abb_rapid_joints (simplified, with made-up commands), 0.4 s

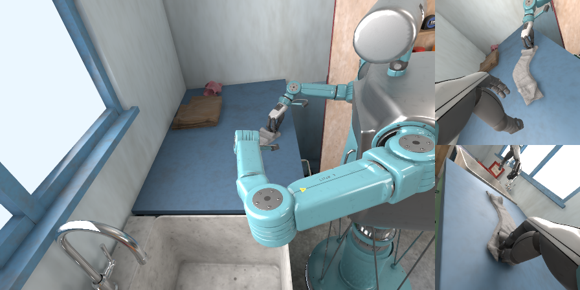R joints 1 44 7 101 87 -65 -57, 427 -333 868, 16 21 -97, 58 77 26, 0, tips 14 39 125, 22 48 125, 4 49 126. L joints 93 38 -95 110 74 -47 18, 466 44 988, 1 -3 -100, -51 86 -3, 63, tips 15 -8 124, 21 -86 125, 4 -86 125. Torso joints 327. Base. Camera 248 707 1634, 34 -72 -61, -94 -30 -17
T_ROB_R: MoveAbsJ [0.9,44.4,7.4,101.0,87.0,-65.2,-57.1], v10, fine, tool0;
T_ROB_R: g_MoveTo 0.0;
T_ROB_R: Set_thumb [13.8,38.7,124.6];
T_ROB_R: Set_index [21.7,48.3,125.0];
T_ROB_R: Set_middle [3.8,49.4,125.9];
T_ROB_L: MoveAbsJ [92.8,37.9,-94.9,110.3,73.8,-46.8,18.3], v10, fine, tool0;
T_ROB_L: g_MoveTo 62.7;
T_ROB_L: Set_thumb [14.7,-7.9,124.2];
T_ROB_L: Set_index [20.9,-85.6,125.1];
T_ROB_L: Set_middle [4.2,-85.6,125.0];
Set_torso [327.4];
Set_base [0.0,0.0,0.0];

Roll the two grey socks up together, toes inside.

T_ROB_R: MoveAbsJ [1.8,45.3,6.4,102.1,85.4,-65.6,-54.4], v20, fine, tool0;
T_ROB_R: Set_thumb [20.9,78.3,102.2];
T_ROB_R: Set_index [16.9,21.7,109.7];
T_ROB_R: Set_middle [5.3,35.5,117.6];
T_ROB_L: MoveAbsJ [92.9,38.0,-94.9,110.4,73.8,-46.8,18.3], v10, fine, tool0;
T_ROB_L: g_MoveTo 62.5;
T_ROB_L: Set_thumb [14.4,-7.7,124.2];
T_ROB_L: Set_index [20.6,-86.1,125.1];
T_ROB_L: Set_middle [4.3,-85.3,125.0];
Set_base [0.1,0.0,0.0];
